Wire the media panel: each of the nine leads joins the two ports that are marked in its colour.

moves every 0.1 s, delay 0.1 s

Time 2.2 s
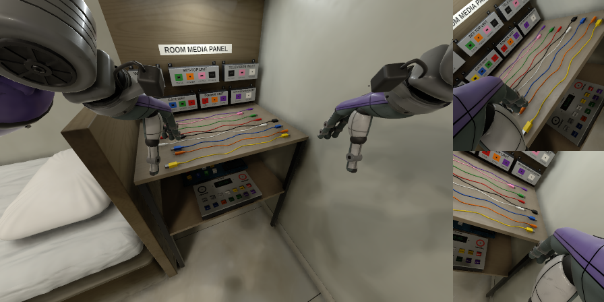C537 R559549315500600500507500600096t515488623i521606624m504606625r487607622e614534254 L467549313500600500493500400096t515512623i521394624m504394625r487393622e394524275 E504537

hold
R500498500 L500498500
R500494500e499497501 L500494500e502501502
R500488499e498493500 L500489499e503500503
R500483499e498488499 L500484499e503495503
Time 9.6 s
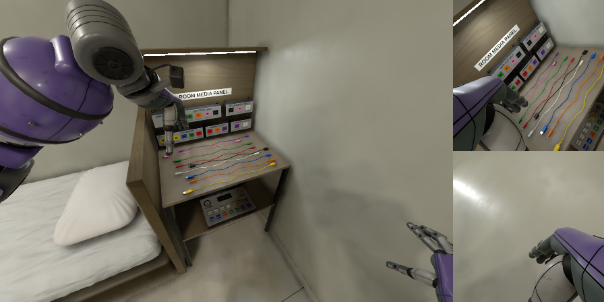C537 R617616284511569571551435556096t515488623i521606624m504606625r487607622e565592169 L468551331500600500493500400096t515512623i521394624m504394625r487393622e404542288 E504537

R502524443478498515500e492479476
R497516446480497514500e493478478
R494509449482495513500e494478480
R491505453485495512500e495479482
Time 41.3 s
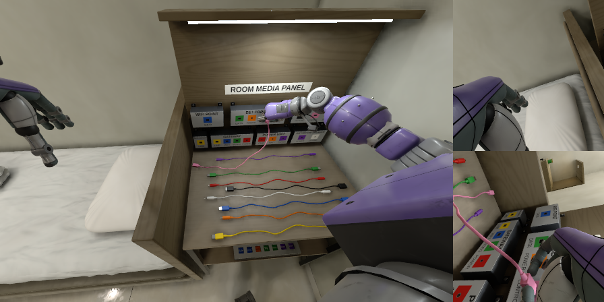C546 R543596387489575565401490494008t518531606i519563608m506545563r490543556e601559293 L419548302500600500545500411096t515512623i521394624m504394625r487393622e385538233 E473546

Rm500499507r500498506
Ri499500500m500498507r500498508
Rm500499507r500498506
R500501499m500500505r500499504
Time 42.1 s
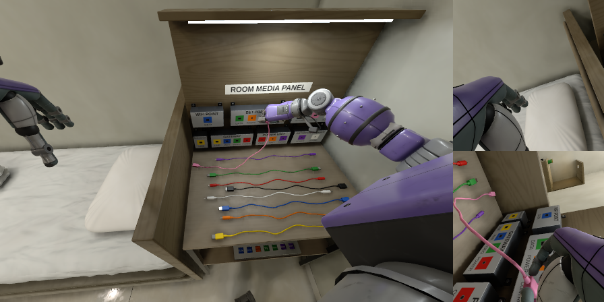C546 R543597384489575565401490494010t518529606i518565608m506543573r490540566e603557290 L419548302500600500545500411096t515512623i521394624m504394625r487393622e385538233 E473546

hold
hold
hold
hold
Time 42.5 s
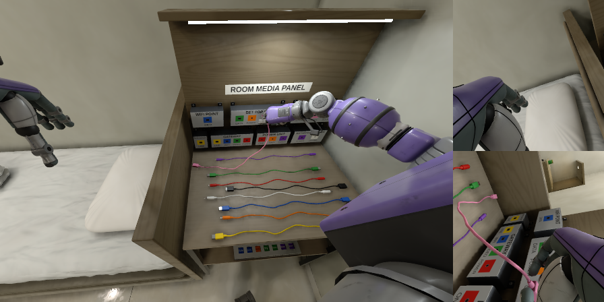C546 R543597383489575565401490494010t518529606i518565608m506543574r490540566e604556290 L419548302500600500545500411096t515512623i521394624m504394625r487393622e385538233 E473546

Rt500503501i500497500
Rt500505501i501495500
Rt500504500i501495500
Rt500503500i501495500
hold
Rt500502500
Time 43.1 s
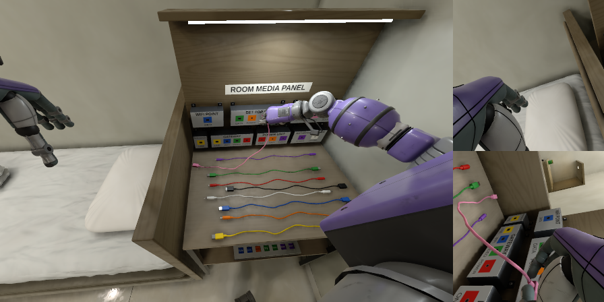C546 R543597383489575565401490494002t518534607i519559608m506543574r490540566e604556290 L419548302500600500545500411096t515512623i521394624m504394625r487393622e385538233 E473546

Rt500502500
Rt500502500
Rt500501498i500496498m500500499
Rt500500499i500499500m500501500
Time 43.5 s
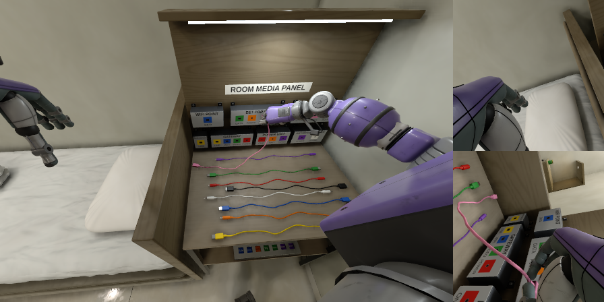C546 R543597383489575565401490494000t518536607i519557608m506543574r490540566e604556290 L419548302500600500545500411096t515512623i521394624m504394625r487393622e385538233 E473546

Rt500502498i500497498m500500499
Rt500500501i500501500m500500501
hold
Rt500500501
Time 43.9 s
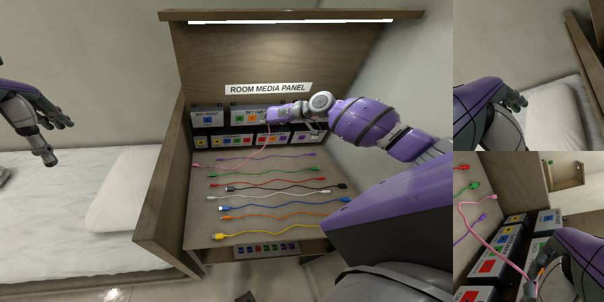C546 R543597383489575565401490494000t518537606i519556607m506543574r490540566e604556290 L419548302500600500545500411096t515512623i521394624m504394625r487393622e385538233 E473546

hold
R500499502
R500498504
R499497505
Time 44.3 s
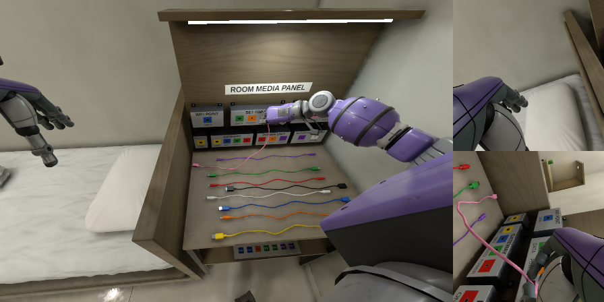C546 R543597384489575565401490494000t518537606i519557608m506543575r490540566e604556290 L419548302500600500545500411096t515512623i521394624m504394625r487393622e385538233 E473546

R499497505
R500496506
R500497507
R500499507
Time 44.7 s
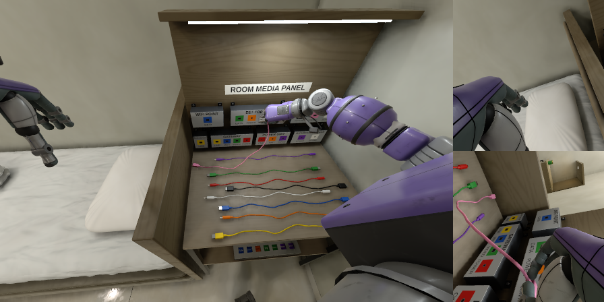C546 R543596385488576564401490493000t519537606i519557607m506543575r490540566e603557292 L419548302500600500545500411096t515512623i521394624m504394625r487393622e385538233 E473546

Rt499503499i500498500m500500498r500500499
Rt499506497i501495498m500500497r500500497
Rt499509496i501492497m500500497
Rm500500497r500500497
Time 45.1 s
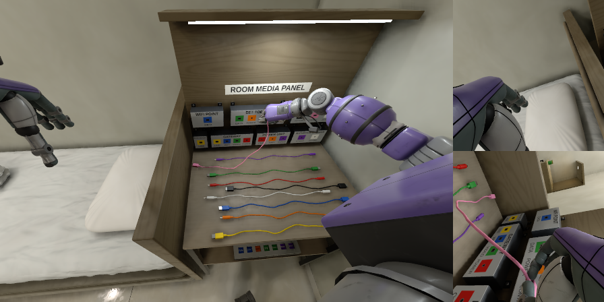C546 R542596385488576564401490493000t520537605i519556606m506544572r490540564e602557292 L419548302500600500545500411096t515512623i521394624m504394625r487393622e385538233 E473546

Rm500500497r500500497
R502500507m500500497
R503500508i501493497m500500497r500500497
R503500510t499508496m500500497r500501497
R503500511t499507497i501494498m500500497
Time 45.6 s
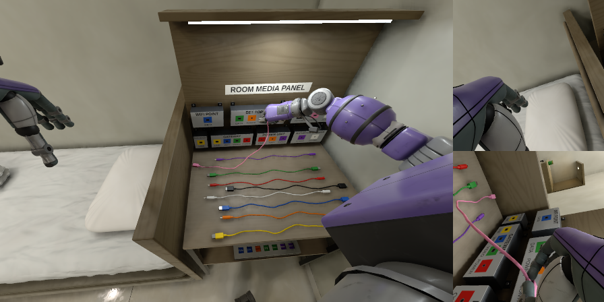C546 R543596385488576564401490493000t519537606i519556606m507544568r490540560e602557292 L419548302500600500545500411096t515512623i521394624m504394625r487393622e385538233 E473546

R503500513m500500497r500501498
R502501511t500508496i501494498m500500497r500501498
R503500511
Rt499509496i500492497m500501498r500501499
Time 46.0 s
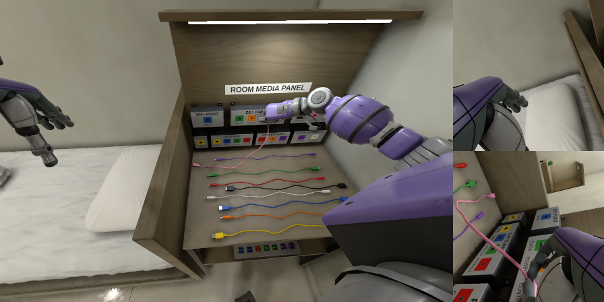C546 R543596386488576564401490493000t520538605i520556606m507544565r490542557e601558293 L419548302500600500545500411096t515512623i521394624m504394625r487393622e385538233 E473546

Ri501491497r500501499
Rt499511495i501490496m500501499
Rt500511494
R503500510t500508496i501492497
R502500506t500503499i501497499
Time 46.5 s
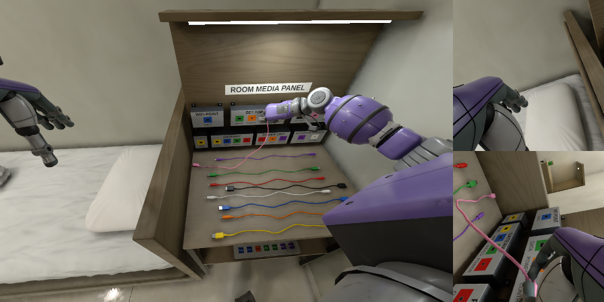C546 R543596386488576564401490493000t519538605i519557606m507545563r490543556e601558293 L419548302500600501545500411096t515512623i521394624m504394625r487393622e385538233 E473546

R501500503t500499500i501500500
R501500501i500501500
R501501500t500497500i500503500
R500500499t500496501
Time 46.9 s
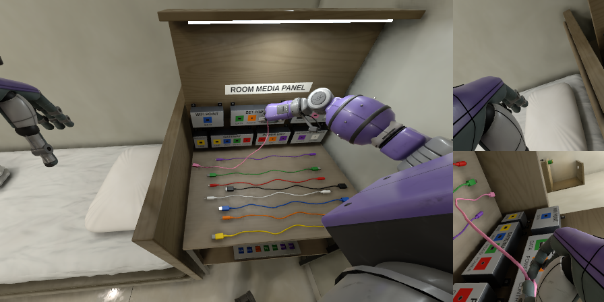C546 R543596386489575565401490494000t520537605i519557605m507545562r490543556e602557292 L419548302500600500545500411096t515512623i521394624m504394625r487393622e385538233 E473546

Ri499504501
R500496500t499496500i499503501m500499504r500499504
R501493500t499497500i499503501m500499506r500498506
R503490502t498497500i499502501m500500507r500497507
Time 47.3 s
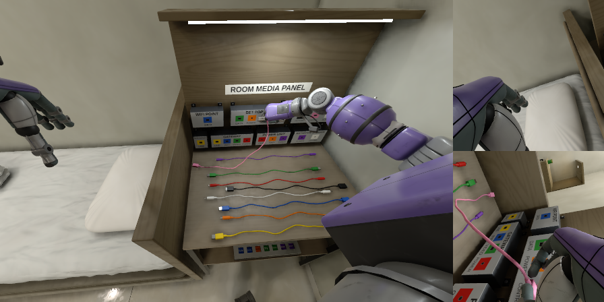C546 R543595385489575565401490494006t519532605i518562606m507544566r490542559e602556292 L419548302500600500545500411096t515512623i521394624m504394625r487393622e385538233 E473546

R505492503t499499501m500500506r500499505
R505495504t499499501m500500505r500500504
R503499503i500501501m500500502r500500503
Rm500500502
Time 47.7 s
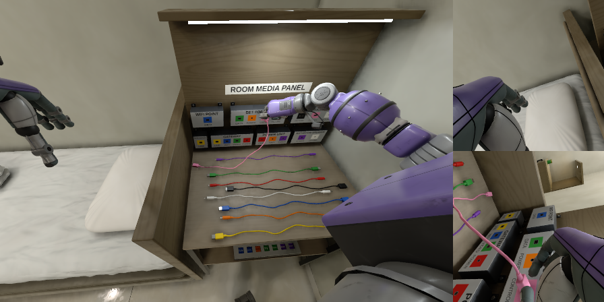C546 R544592387489575565401490494008t518531606i518563607m507544572r490541564e602556292 L419548302500600500545500411096t515512623i521394624m504394625r487393622e385538233 E473546

Rm500500502
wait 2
R502492495t499497500i499502500
R504485490
R506485489500501500500t500498500
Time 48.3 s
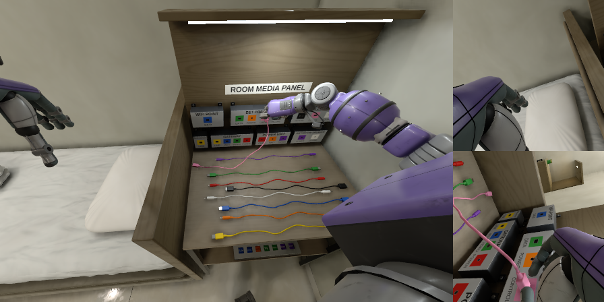C546 R545592386488575565401490494009t518530606i518564608m507544574r490540566e603555292 L419548302500600500545500411096t515512623i521394624m504394625r487393622e385538232 E473546

R506493491499502500500t500499500i500501500
R506497493499503500500e510480493
R506498494500503501500e510477493
R507498494500503501500
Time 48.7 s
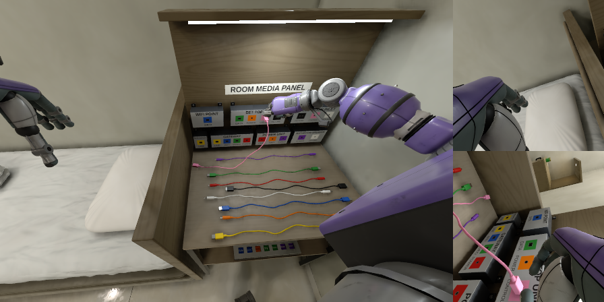C546 R547588382490576564401490496012t517528606i517566608m507544574r490540566e608548289 L419548302500600500545500411096t515512623i521394624m504394625r487393622e385538233 E473546

R508499493500503500500e507479495
R507498494500503500500e506483495
R517504496499507501500e507507486
R534512499499513502500e508526478
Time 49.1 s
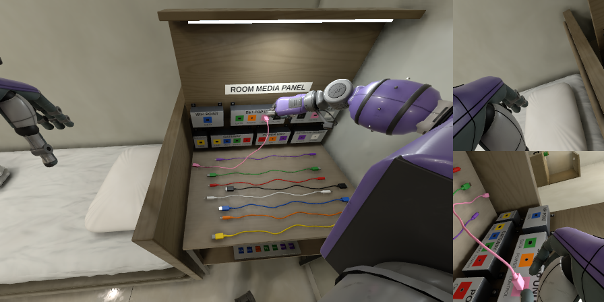C546 R550587380493576565401490501012t517528606i517566608m507544574r490540566e611539286 L419548302500600500545500411096t515512623i521394624m504394625r487393622e385538233 E473546

R545518500499517502500
R545518501499519501500
R540517500498520501500
R534517499498520501500
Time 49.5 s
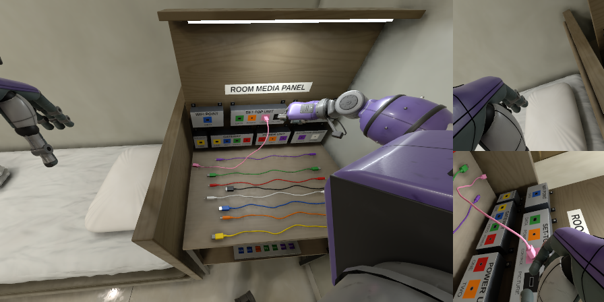C546 R568593380507577564404487525012t517528606i517566608m507544574r490540566e614550276 L419548302500600500545500411096t515512623i521394624m504394625r487393622e385538233 E473546

R530516496498520500500
R528516494499520499500
R526515493499519499500
R524514493499519499500
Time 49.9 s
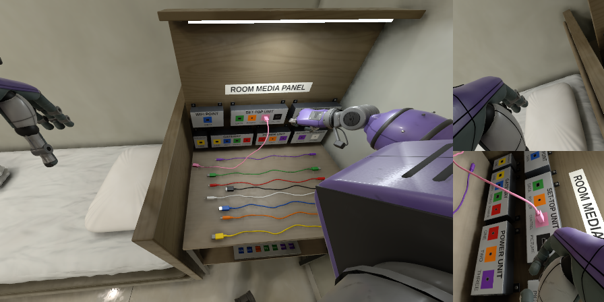C546 R581600378524578558415488551012t517528606i517566608m507544574r490540566e615552270 L419548302500600500545500411096t515512623i521394624m504394625r487393622e385538233 E473546

R523515493498520498500
R522516493499520498500
R522518493499520497500
R521519494499519497500
